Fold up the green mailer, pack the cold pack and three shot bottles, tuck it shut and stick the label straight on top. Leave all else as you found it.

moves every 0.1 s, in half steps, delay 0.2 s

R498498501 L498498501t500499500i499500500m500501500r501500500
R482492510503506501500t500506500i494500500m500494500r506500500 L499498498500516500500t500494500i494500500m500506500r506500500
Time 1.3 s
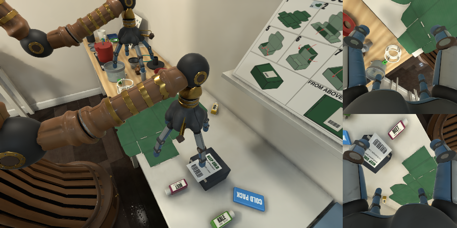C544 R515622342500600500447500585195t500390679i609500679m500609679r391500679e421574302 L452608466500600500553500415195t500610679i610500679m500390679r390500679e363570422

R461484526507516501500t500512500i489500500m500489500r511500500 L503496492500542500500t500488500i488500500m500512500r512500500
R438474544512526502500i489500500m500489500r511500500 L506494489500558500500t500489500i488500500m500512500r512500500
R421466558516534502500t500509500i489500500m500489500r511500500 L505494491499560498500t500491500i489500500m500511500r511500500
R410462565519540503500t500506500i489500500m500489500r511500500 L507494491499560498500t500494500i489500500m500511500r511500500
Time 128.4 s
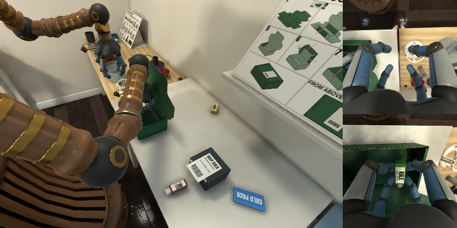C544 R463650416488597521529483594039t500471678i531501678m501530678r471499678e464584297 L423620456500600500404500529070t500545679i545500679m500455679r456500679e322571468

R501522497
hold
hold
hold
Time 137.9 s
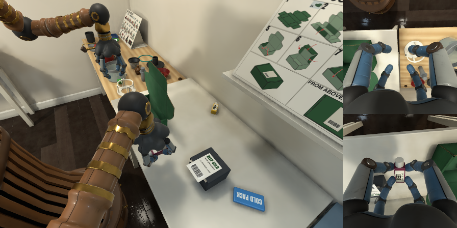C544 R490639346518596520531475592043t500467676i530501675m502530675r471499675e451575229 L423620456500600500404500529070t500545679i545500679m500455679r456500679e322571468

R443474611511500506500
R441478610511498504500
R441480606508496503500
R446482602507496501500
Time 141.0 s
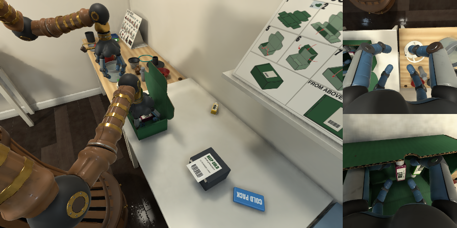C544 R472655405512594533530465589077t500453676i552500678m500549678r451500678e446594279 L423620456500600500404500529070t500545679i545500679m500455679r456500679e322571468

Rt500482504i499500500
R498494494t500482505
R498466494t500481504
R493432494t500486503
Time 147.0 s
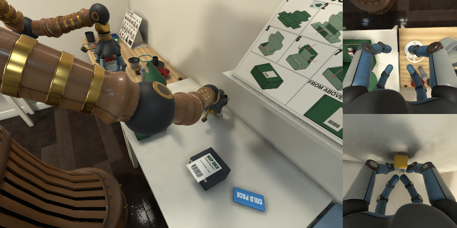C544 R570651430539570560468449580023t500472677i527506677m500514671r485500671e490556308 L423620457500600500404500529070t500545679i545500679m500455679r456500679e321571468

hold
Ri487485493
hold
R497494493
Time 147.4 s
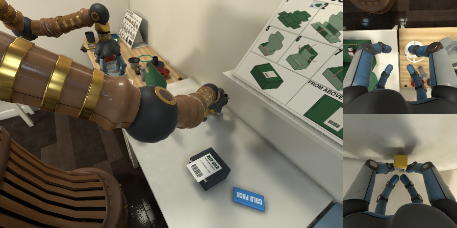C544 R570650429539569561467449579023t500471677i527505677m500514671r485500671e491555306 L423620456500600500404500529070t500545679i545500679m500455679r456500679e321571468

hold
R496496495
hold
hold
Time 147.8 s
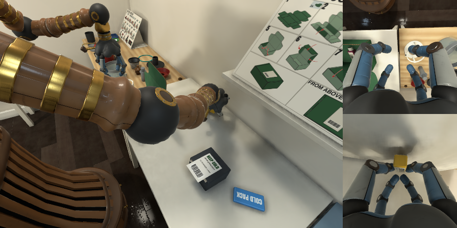C544 R570649428539569561467449580023t500471678i528505677m500514671r485500671e491555305 L423620456500600500404500529070t500545679i545500679m500455679r456500679e321571468

R480490474501502502500
R464480446499506503500
R452474423500510504500
R444470415502510506500
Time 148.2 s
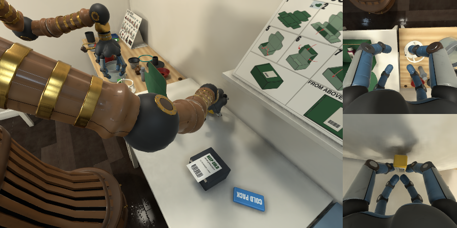C544 R567648425539570560469449580023t500471678i528505677m500514671r485500671e491557302 L423620457500600500404500529070t500545679i545500679m500455679r456500679e321571468

R442470410502510506500
R438470407501510508500e459532394
R437472403501510508500e455526395
R438472401503510507500e448522398
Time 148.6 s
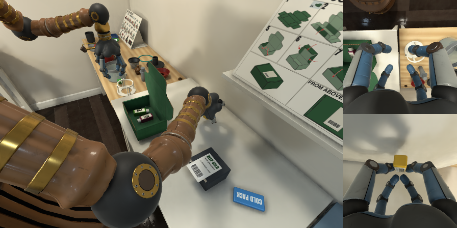C544 R555642406541571557477447582023t500471678i528505677m500514671r485500671e484567277 L423620456500600500404500529070t500545679i545500679m500455679r456500679e321571468

R436474401504508509500e443520403
R436476401502508510500e441514408
R431480401500508511500e438510411
R426480403499510509500t499512494i487485494e433506416
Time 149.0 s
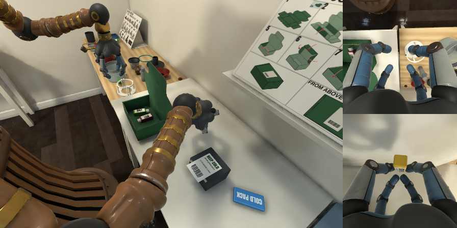C544 R542636385542572556486444582023t500471678i528505677m500514671r485500671e472573253 L423620456500600500404500529070t500545679i545500679m500455679r456500679e321571468

R416482410497512508500
R403480422494516507500
R392482442492520506500
R384482467487522506500
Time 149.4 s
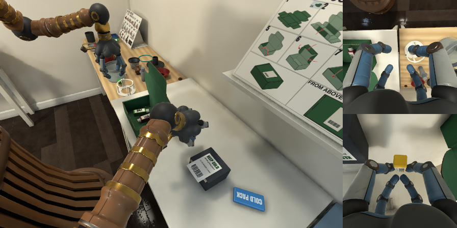C544 R526631364543574552496444583023t500471678i528504678m500514671r485500671e456576234 L423620456500600500404500529070t500545679i545500679m500455679r456500679e321571468

R380482499485526504500
R384482535485526504500
R395484560485526504500e468568612
R407490577486522502500e463572638
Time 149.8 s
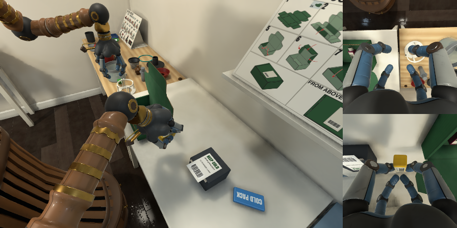C544 R501627359549579538513451586023t500471678i529504678m500514671r485500671e440582231 L423620456500600500404500529070t500545679i545500679m500455679r456500679e322571468

R420492582487520501500e454566646
R434494580490516502500e445554641
R446496578492512501500e433542633
R464508574491510499500e421532625
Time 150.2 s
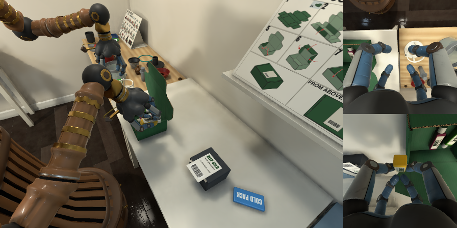C544 R483625375552582523527459587023t500471678i529504678m500514671r485500671e432596257 L423620456500600500404500529070t500545679i545500679m500455679r456500679e322571468

R497534573494508501500
R519562564497506499500
R518586536e481502532
R509592511e520498487
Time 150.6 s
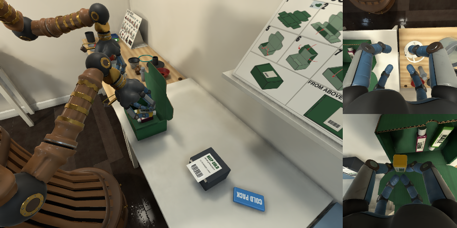C544 R479630391552584514534464587023t500471678i529504678m500514671r485500671e415603284 L422620456500600500404500529070t500545679i545500679m500455679r456500679e322571468

R505580496502500499500e529498477
R499560494
R498542496
R499528498
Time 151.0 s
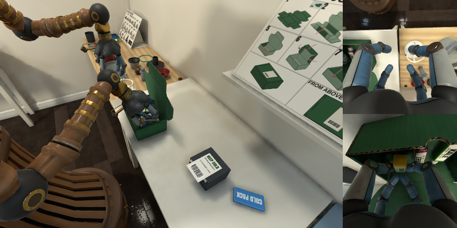C544 R481648394553584513535464587023t500471678i529504678m500514671r485500671e414603286 L423620456500600500404500529070t500545679i545500679m500455679r456500679e322571468

hold
Rt499512494i491484495
hold
hold
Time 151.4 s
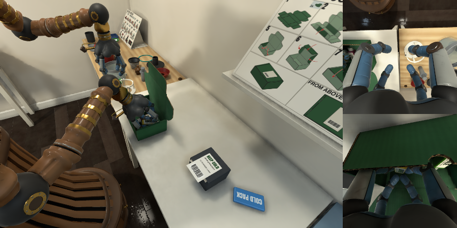C544 R480652395553584514535463586024t500470678i524507676m500514671r485500671e417603284 L422620456500600500404500529070t500545679i545500679m500455679r456500679e322571468

R499498498500500500500
Rt499513494i493483496
hold
hold
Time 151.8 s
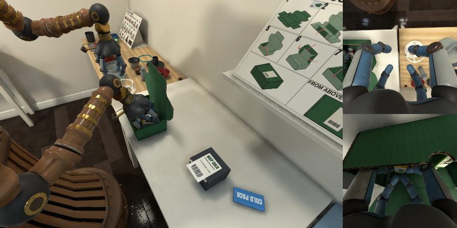C544 R481652395552584515535463586024t500470678i526506677m500514671r485500671e417603284 L423620456500600500404500529070t500545679i545500679m500455679r456500679e322571468

R498502496
R499498498500500500500t499513493
R499498498
hold
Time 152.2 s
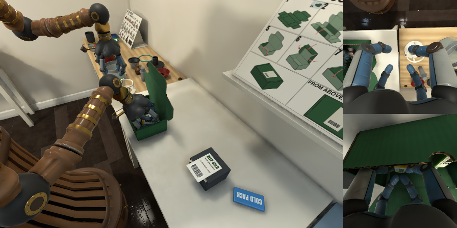C544 R481652395552584515535463586024t500471678i526506677m500514671r485500671e417603284 L423620456500600500404500529070t500545679i545500679m500455679r456500679e322571468

hold
Rt499508496i493494497
Rt500502499i498498499
Rt500499500i501500500m500501500r499500500
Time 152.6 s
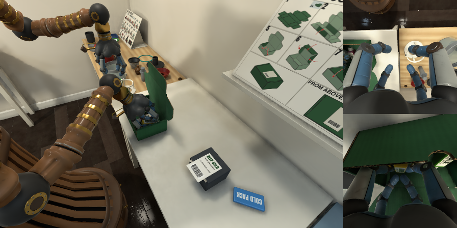C544 R481652395552584515535463586023t500471677i528505677m500514671r485500671e417603284 L423620456500600500404500529070t500545679i545500679m500455679r456500679e322571468

Rt500498500i502499500m500502500r498500500
Rt500498500i503498500m500503500r497500500
hold
Rt500499500i503498501
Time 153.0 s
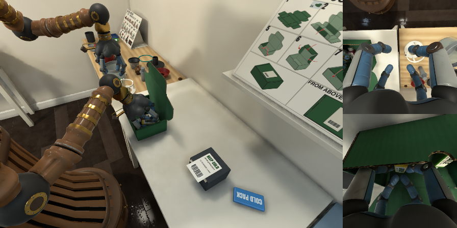C544 R481652395552584515535463586027t500469678i528507677m500515671r484500670e417603284 L423620456500600500404500529070t500545679i545500679m500455679r456500679e322571468

Ri504498501
Rm500501500
Rt500500499i505498501r499500500
R498496496499500498500
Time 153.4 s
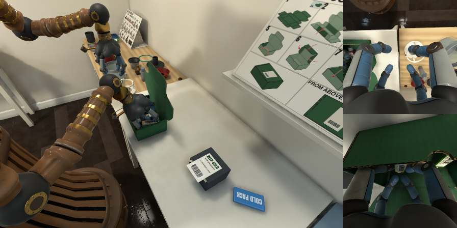C544 R481652395552584515535463586030t500467678i528506676m500517671r482500671e417603284 L423620456500600500404500529070t500545679i545500679m500455679r456500679e322571468

R500486496497500497500i505498502
R500466496497498497500i505498502
R495436493i501500501
R484416487i498501499
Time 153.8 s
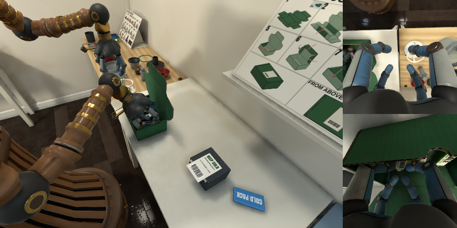C544 R481650395552584514535464587030t500467677i533504678m500518671r481500671e416603285 L423620456500600500404500529070t500545679i545500679m500455679r456500679e322571468

R465422478t500500501i499499500m500509504r493500504e504500494
R456440473t500499501i501497500m500513506r489500506
R471468482t500498502i502497501m500514507r488500507
Ri502497501m500510505r491500505
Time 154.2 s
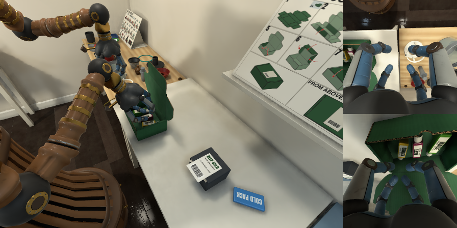C544 R475634392553584514534464587034t500467677i532504678m500521672r478500672e418603284 L423620456500600500404500529070t500545679i545500679m500455679r456500679e322571468

Rr494500503
Rm500503501
hold
hold
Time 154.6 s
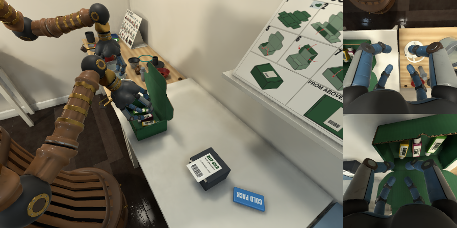C544 R473631391553584514534464587048t500465679i534500679m500533678r467500678e419603282 L423620456500600500404500529070t500545679i545500679m500455679r456500679e322571468

R501500497m500501500r499500500
hold
hold
R512496471501504502500t500499500i501500500m500501500r499500500
R525492441502506506500t500494500i507500500m500507500r493500500
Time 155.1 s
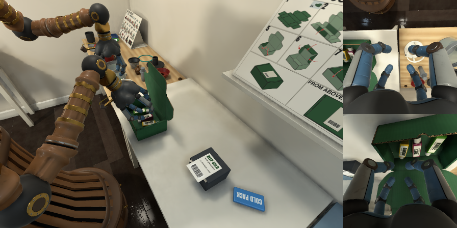C544 R473631391553584514534464587050t500465679i534500679m500535679r466500679e419603283 L423620456500600500404500529070t500545679i545500679m500455679r456500679e322571468

R537490414503508507500t500488500i512500500m500512500r488500500e552482423
R547490397504510509500t500484500i517500500m500516500r483500500e545478413
R553490390504510514500t500482500i519500500m500518500r481500500e534476411
R558490392502512514500m500514500e521476421
